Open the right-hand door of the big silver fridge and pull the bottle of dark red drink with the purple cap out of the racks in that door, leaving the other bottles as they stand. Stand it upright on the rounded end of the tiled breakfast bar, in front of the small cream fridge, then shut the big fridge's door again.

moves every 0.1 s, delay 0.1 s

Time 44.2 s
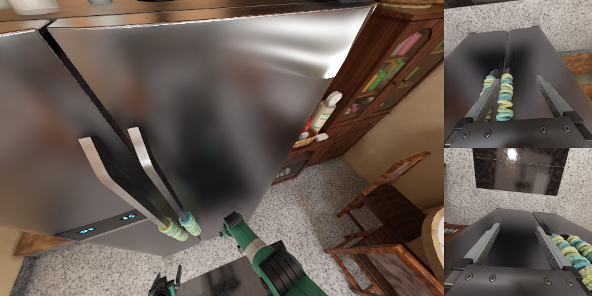C552 R510718282500600500405500468080e532613245 L440717247485588546405500468080e467636166

hold
B499503496
B497509486
B494518473
B492528460
B490536448
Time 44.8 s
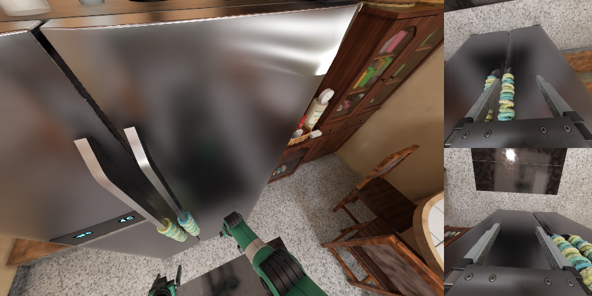C552 R510717282500600500405500468080e533613247 L440717247485588546405500468080e468637167

B488542439
B486547431
B486551426
B486553424
B486552425
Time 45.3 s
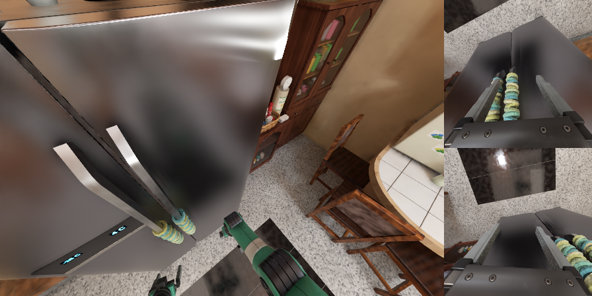C552 R510718282500600500405500468080e533613248 L440717247485588545405500468080e470636167

B487549428
B488545433
B489540441
B490533451
B492525463
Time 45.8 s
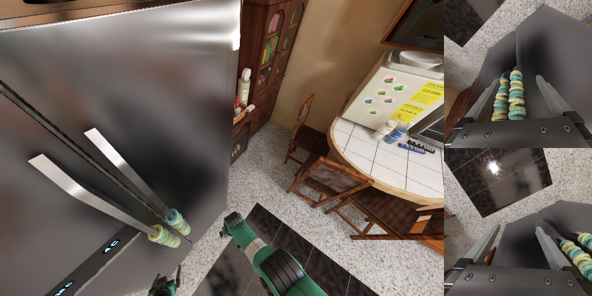C552 R509718282500600500405500468080e533613247 L440717247485588545405500468080e469636167

B495516476
B498507490
hold
hold
hold
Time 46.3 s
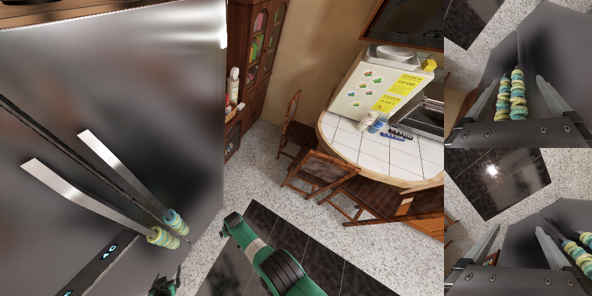C552 R510718282500600500405500468080e532613245 L440717247485588546405500468080e467637166

hold
R496501503503500500466
R492501505506500499500
R486502508510500499500e496509485
R482501510514500499500e494511482
R477500513517500500500e495512478
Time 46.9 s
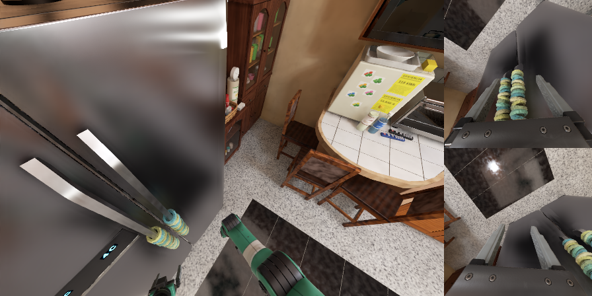C552 R507718284501600506405503469050e531614244 L440717247485588546405500468080e467637166

R473498514520499501500e493512477
R470494513521498503500e496515474
R469491512522498504500e498515473
R469487510523497505500e501516472
R470484509523497506500
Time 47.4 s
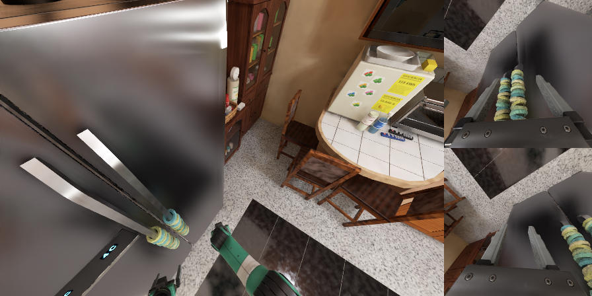C552 R498717289500595530405510469046e529620234 L440716247485588545405500468080e467636166

R471479507522496507500
R472475506521496508500
R473471504521495508500
R475468503521495509500
R477465502521495510500
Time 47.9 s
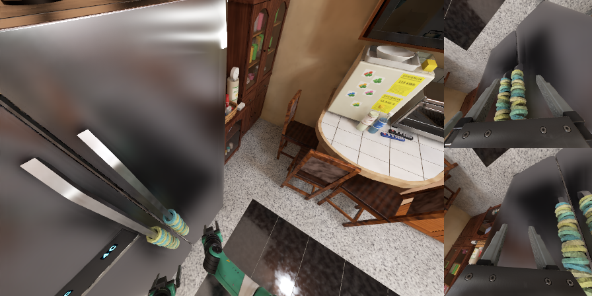C552 R484707292488578561406511468046e531626222 L440717247485588545405500468080e467637166

R479461501521495511500
R481458500520495511500
R482454499520495511500
R485451498520494512500
R486449496520494512500
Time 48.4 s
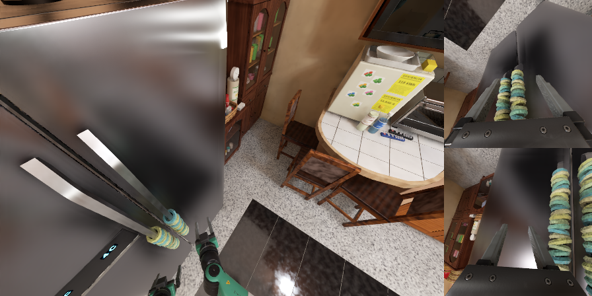C552 R475690293473554580407508464046e538631214 L440717247485588546405500468080e467637166

R488447495519494513500
R488444494518493513500
R490441493518492513500
R491440492518492513500
R492438490517491513500
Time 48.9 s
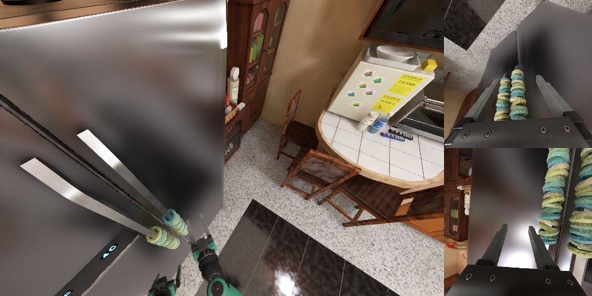C552 R469667291457524587410502456046e546634207 L440717247485588546405500468080e467637166

R492438489517489513500
R491438489516487512500
R489441490514485510500
R486446491511483507500
R484455493509481505500
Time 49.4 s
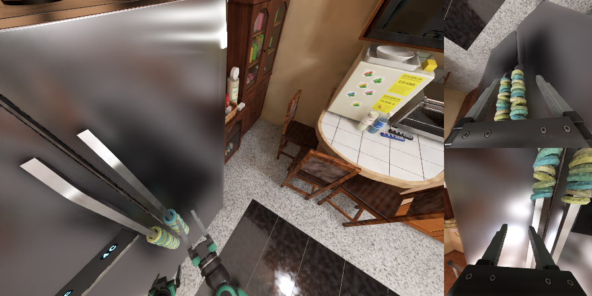C552 R465641286441495581419498441046e552636204 L440717247485588546405500468080e467636166

R483467496506480502500
R483478498503481500500
R486487499500483498500
R488493500498485497500
R491497501498487497500
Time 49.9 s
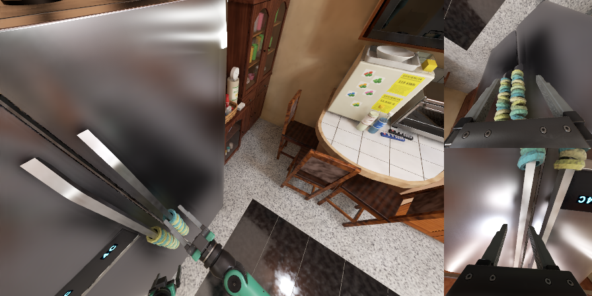C552 R458628284422488561438501421046e552636206 L440717247485588546405500468080e467637166

R492499501497489497500
R495500500498491497500
R496500500498493498500
R498501500499495498500
R499501500
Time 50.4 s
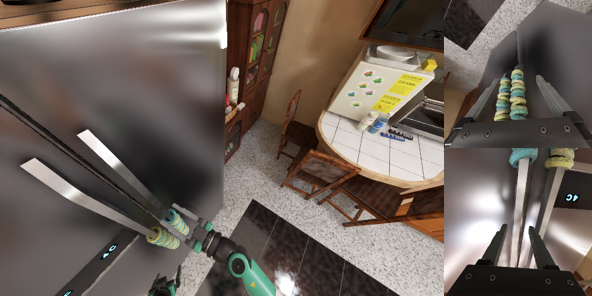C552 R454627284413493548452501412046e551635210 L440717247485588546405500468080e467637166

hold
hold
hold
R492499505
R484498510500501501500
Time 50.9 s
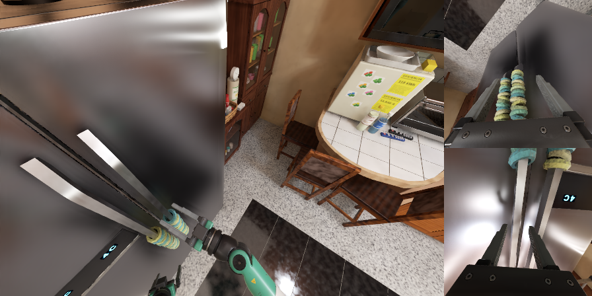C552 R454627284411494546454500411046e550635211 L440717247485588546405500468080e467637166

R476497515
R473498516
R473498516
R475498515
R480499513
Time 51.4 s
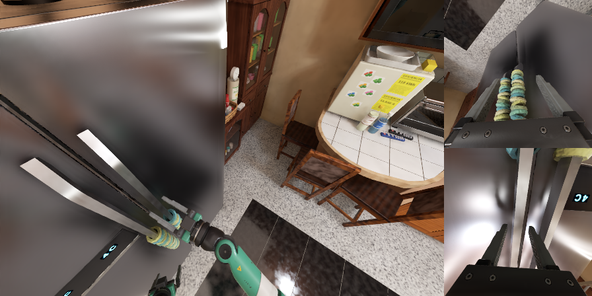C552 R444626291412493547453500412046e543632218 L440717247485588546405500468080e467637166

R484499510499501500500
R490500506
hold
hold
hold
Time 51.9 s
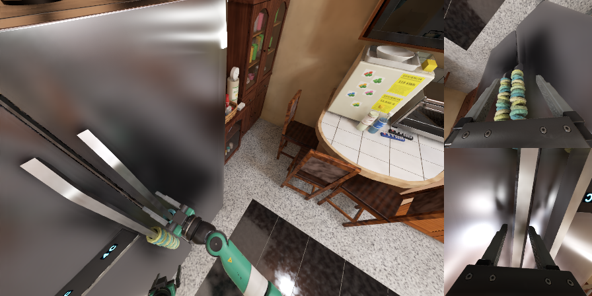C552 R439626294412493547453499412046e537629222 L440717247485588546405500468080e467637166

hold
R500500500500500500495
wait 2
R500500500500500500495
hold
R500500500500500500495
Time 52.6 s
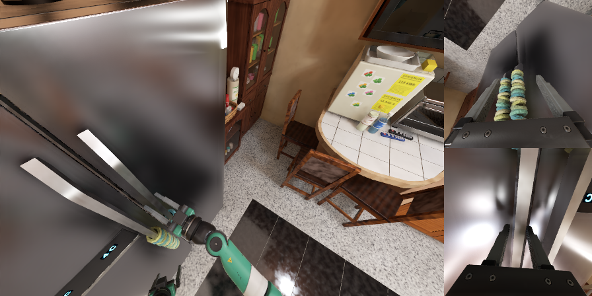C552 R439626294412493547453499412036e537629222 L440717247485588546405500468080e467637166

hold
R500500500500500500495
hold
R500500500500500500495
hold
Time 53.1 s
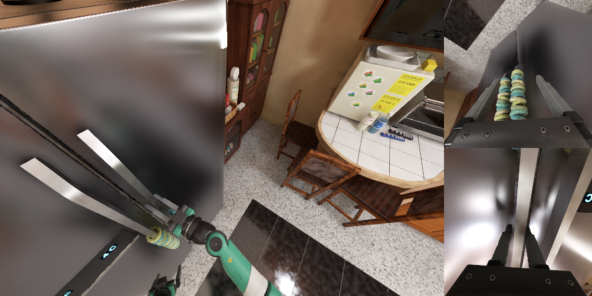C552 R439626294412493548452499412024e537629222 L440717247485588546405500468080e467637166

R500500499500500500495
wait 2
R502501498500499500500
R506501496501498499500
R511501493501497499500
R517501490501496499500
R524501487501496500500
R531501484501495500500
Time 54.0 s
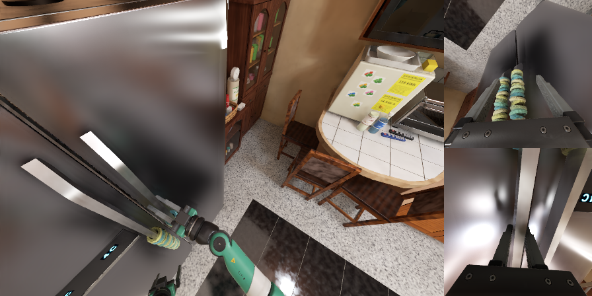C551 R440626293411494546454500411024e539630221 L440716247485588546405500468080e467637166

R537501483501495500500
R541501483500496499500
R545501484500496499500
R550502484500497498500
R556502485500497498500
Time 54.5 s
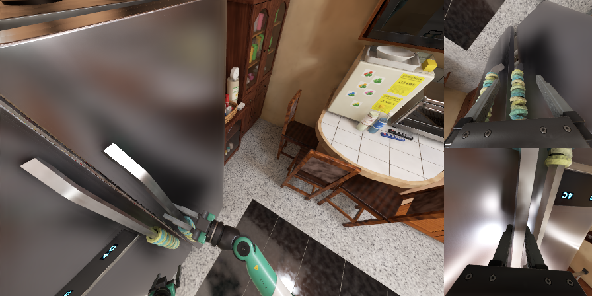C552 R457626286408494538462500407024e551634214 L440717247485588546405500469080e467637166

R561502487499498497500
R563502490499499497500
R564502493499501496500
R564502497499502496500
R565502500498503495500
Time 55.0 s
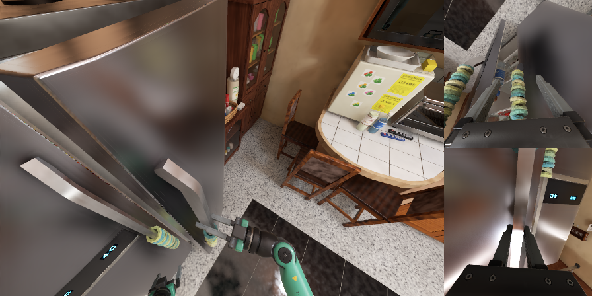C552 R483626280406498534466501406024e560636202 L440717247485588546405500469080e467637166

R565502504498503495500
R565503507497504495500
R565502511497505495500
R564503514497505495500
R564503518497505495500
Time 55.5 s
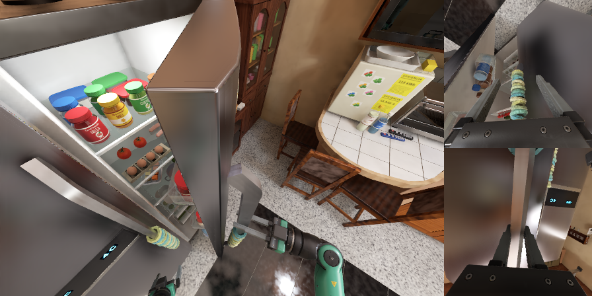C552 R512627280408505538462501407024e561637199 L440717247485588546405500469080e467637166

R564502521497505495500
R564502525497506495500
R563502528497507496500
R562502532496507496500
R561502534496507496500
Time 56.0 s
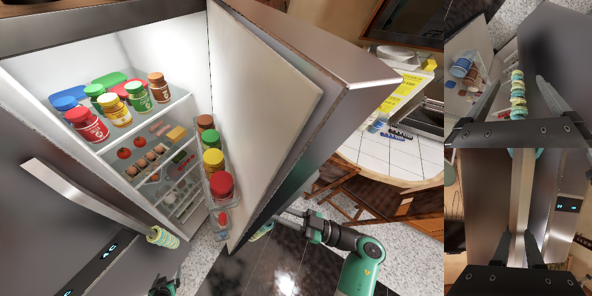C552 R537627287411512543457502410024e568635210 L440717247485588546405500469080e467636166

R559502538496508495500
R557502540496508496500
R555502543496508496500
R554502545496509496500
R553502548496511495500
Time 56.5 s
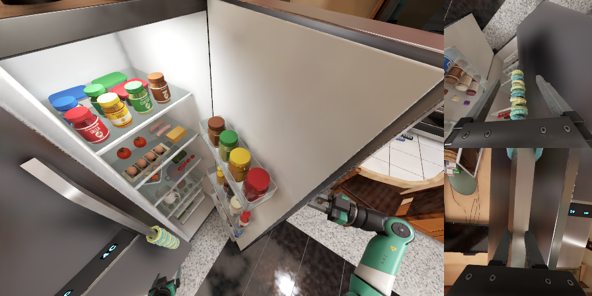C552 R562628301415518550449501414024e582629225 L440717247485588546405500469080e467636166

R551502549495511495500
R548502551495512495500
R545502551495512496500
R539502548495512496500
R534502543495512496500
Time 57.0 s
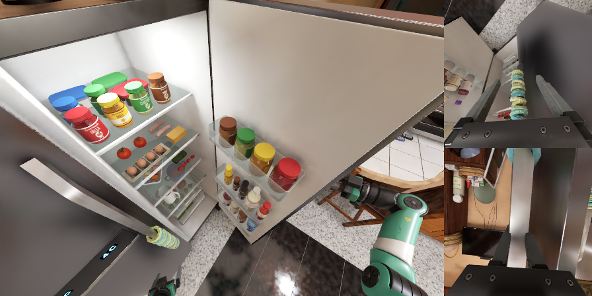C552 R586628323425527561437501422024e595615239 L440717247485588546405500468080e467637166

R527502535495510497500
R521501528496509497500
R515501520
hold
R504500504498502500500
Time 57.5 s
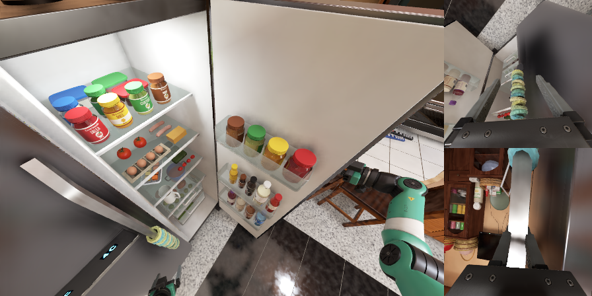C552 R597629338435533569428501431024e601603248 L440717247485588546405500468080e467637166

R502500501
hold
hold
R501500500499501501518
hold
hold
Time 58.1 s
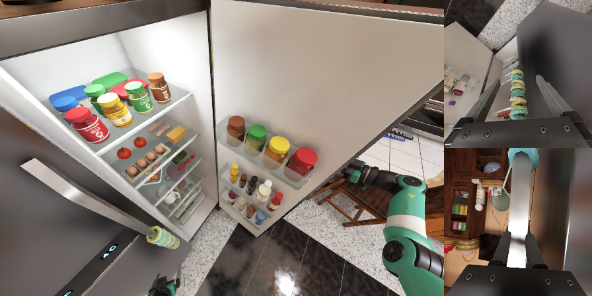C552 R598629339436533569427501432024e602601249 L440717247485588546405500468080e467637166

hold
R501500499
R504498496498501499500
R509495491497501498500
R516491485495502497500
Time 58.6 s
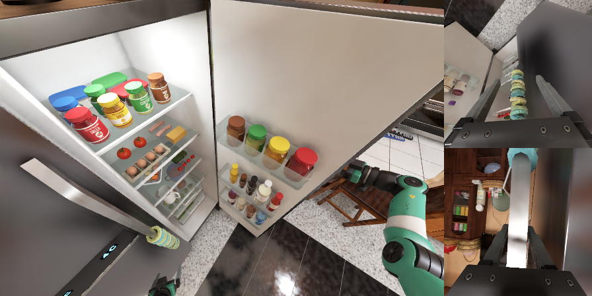C552 R598629338436534569426500432042e602602248 L440717247485588546405500468080e467637166

R521488479494503496500
R528486473494506495500
R532488469494509495500
R531499466495514497500
R524512464496518498500
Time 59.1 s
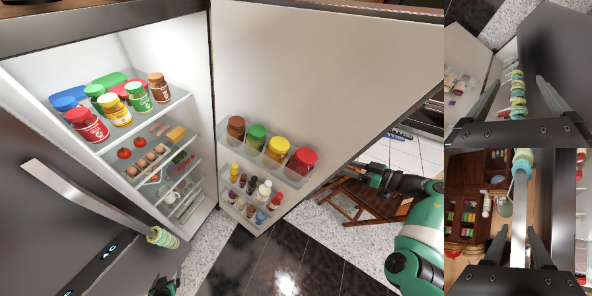C552 R608624329444543570422500438042e603607242 L440717247485588546405500468080e467637166

R510527460496520499500
R497537458495520499500
R485543458495519499500
R476545460495517500500
R470544460494514501500
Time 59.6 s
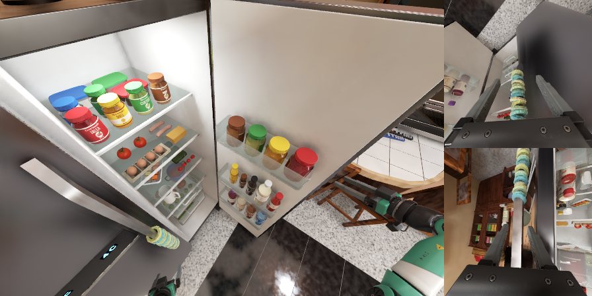C552 R613633314464549579409499460042e592625225 L440717247485588545405500468080e467637166

R467543461494512501500
R465541460494512501500
R463539460494511501500
R462537458493511502500
R463535457493510502500
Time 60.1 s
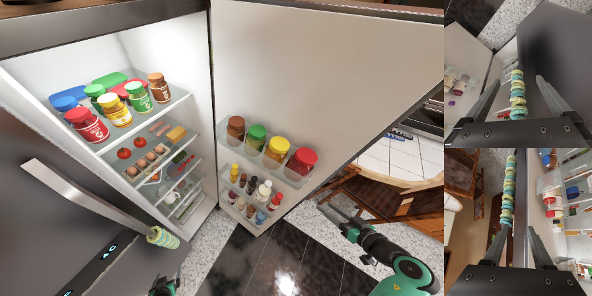C552 R598653295483557580402495482042e568636205 L440717247485588545405500468080e467636166

R464534457493510502500
R466531457494509502500
R470528459494508502500
R474525462495507501500
R478522466495507501500
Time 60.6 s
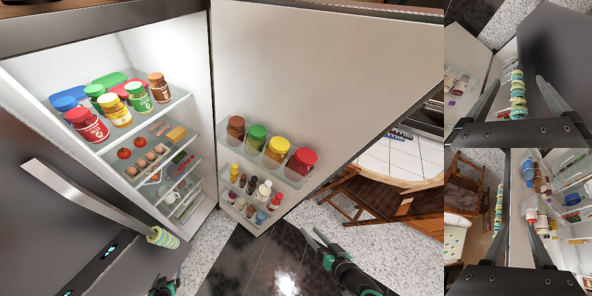C552 R583667277492564576400491497042e548634184 L440717247485588545405500468080e467636166

R480520469496506501500
R484517472497505501500
R487514476497504500500
R491512481497503500500
R493509486498503500500
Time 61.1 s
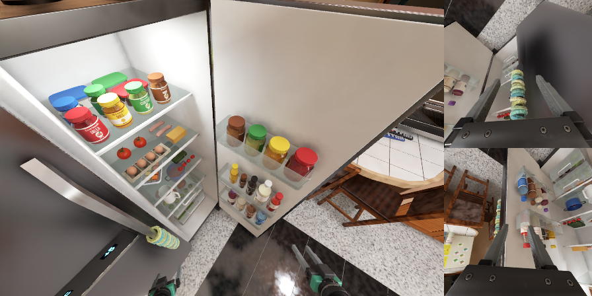C552 R575675265498568573401490506042e539627170 L440717247485588545405500468080e467636166

R496506491
hold
hold
hold
B500499499
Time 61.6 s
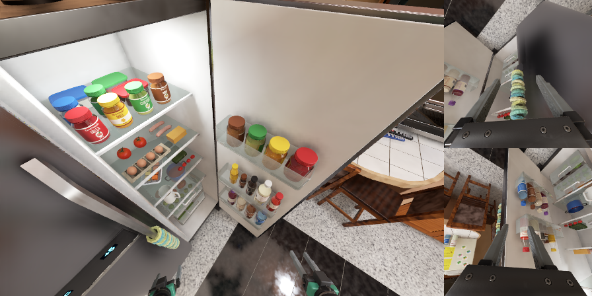C552 R572678260500570572401490510042e538625166 L440717247485588546405500468080e467637166

B500498491
B501497477
B501495460
B501493446
B501491436
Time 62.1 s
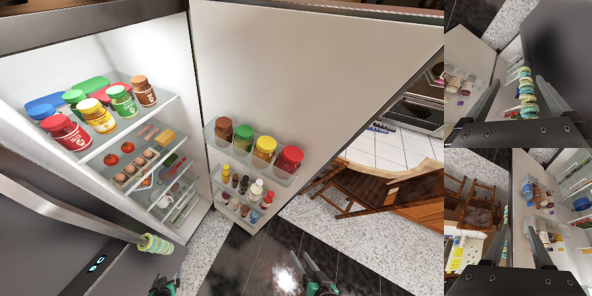C552 R572678260500570572401490510042e538625167 L440717247485588546405500468080e467637165

B501490432
B501490432
B501491437
R500500500 B501493446
B501494459
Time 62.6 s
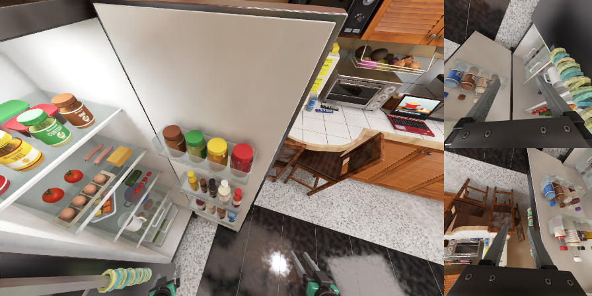C552 R572678260500570572401490509042e538625167 L440717247485588545405500468080e467637165

B500496475
B501499488
B506505488
B516512475
B526518458
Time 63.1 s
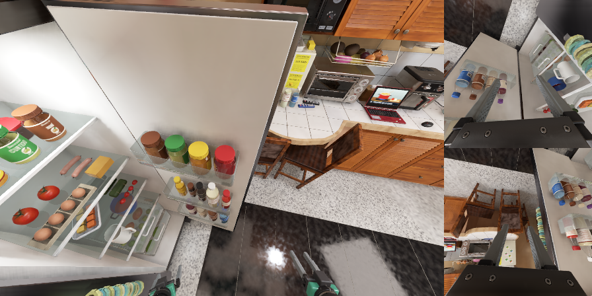C552 R573678260500570572401490509042e539625166 L440717247485588545405500468080e468636165

B534523444
B540526435
B542527431
B542526432
B538525437
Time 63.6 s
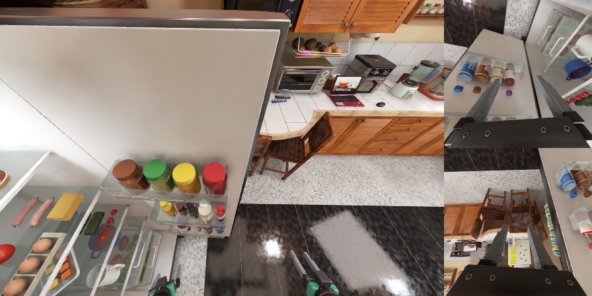C552 R572678260500570572401490509042e540625166 L440716247485588546405500468080e470637164

B532521447
B524516460
B515510475
hold
hold
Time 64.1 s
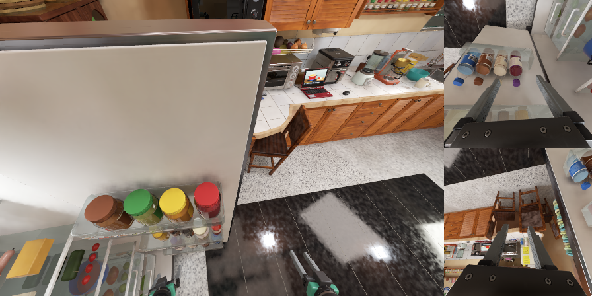C551 R572678260500570572401490510042e538625167 L440717247485588546405500468080e467637166

hold
hold
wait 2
R500502500 L500502500
R500506500e500506500 L500506500e500506500
R500511500e500512500 L500511500e500512500
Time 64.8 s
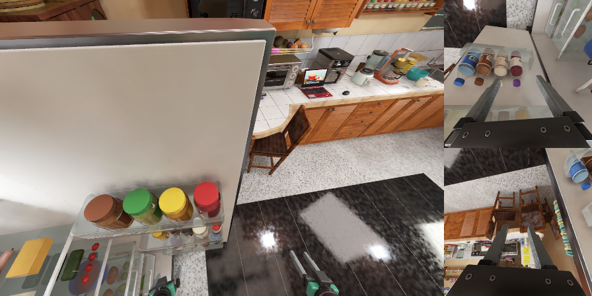C552 R572678260500570572401490510042e538625167 L440717247485588546405500468080e467637166

R500517500e500519500 L500517500e500519499
R500523500e500523500 L500523500e500523500
R500529500e500526500 L500529500e499525502
R500532500e500527501 L500532500e499526503
R500530500e500526500 L500530500e499526502
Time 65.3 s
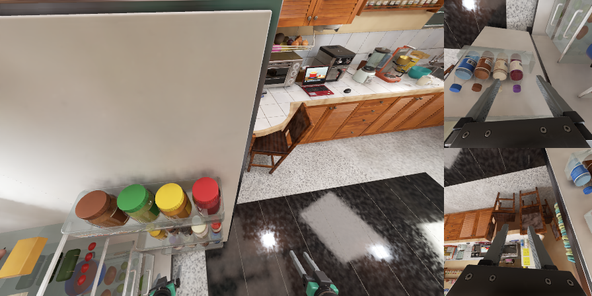C552 R572678260500570572401490510042e538625167 L440717247485588546405500468080e467637167

R500528500e500526500 L500528500e500526501
R500526500e500526500 L500526500e500526500
R500527500e500526500 L500526500e500526500
R500525500e500526500 L500525500e500526500
R500526500e500526500 L500526500e500526500
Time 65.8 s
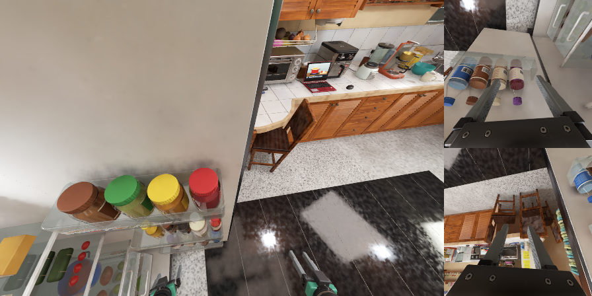C552 R572680260500570572401490510042e538625167 L440718247485588546405500468080e467637167

R500525500e500526500 L500525500e500526500
R500526500e500526500 L500526500e500526500
R500525500e500526500 L500525500e500526500
R500526500e500526500 L500526500e500526500
R500526500e500526500 L500526500e500526500
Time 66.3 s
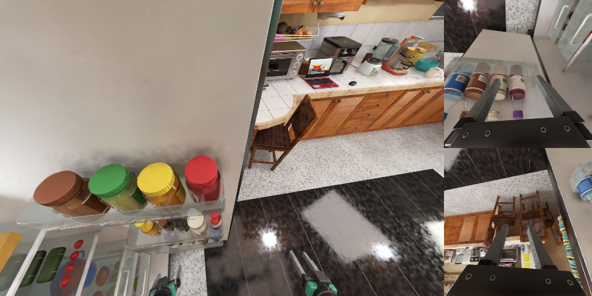C552 R572680260500570572401490510042e538625167 L440718247485588546405500468080e467637167

R500526500e500526500 L500526500e500526500
R500525500e500526500 L500525500e500526500
R500526500e500526500 L500526500e500526500
R500526500e500526500 L500526500e500526500
R500526500e500526500 L500526500e500526500
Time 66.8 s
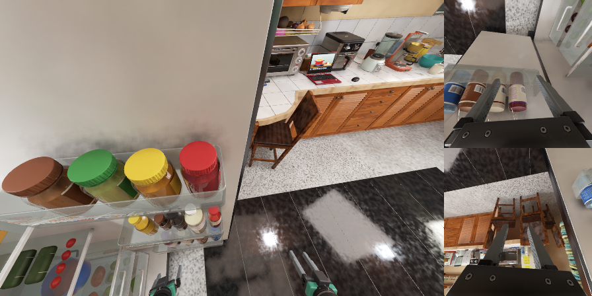C552 R572680260500570572401490510042e538627167 L440718247485588546405500468080e467638167

R500524500e500526500 L500524500e500526500
R500524500e499526500 L500524500e500526499
R500521500e499526499 L500522500e501526498
R500517500e499522499 L500517500e501523497
R500511500e499515499 L500510500e501515498
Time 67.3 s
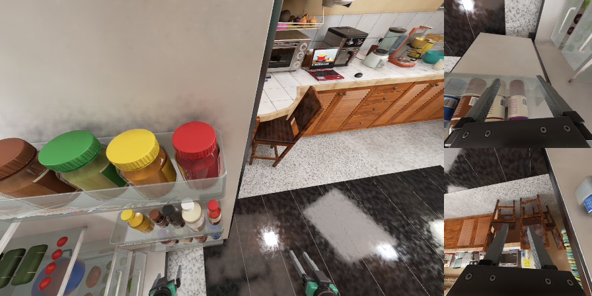C552 R572679260500570572401490510042e538625167 L440718247485588546405500468080e467637167

L500505500
R500502500
hold
hold
L498498500502499502476
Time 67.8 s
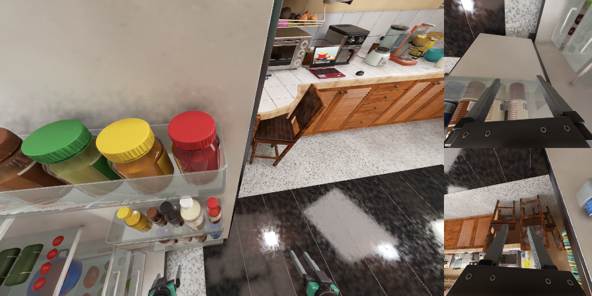C552 R572678260500570572401490510042e538625167 L440716247485588546405500468080e467637166

L497496501504499505500
L496492502507499508500
L496488505510499509500
L497483508514500509500
L499480509517501509500
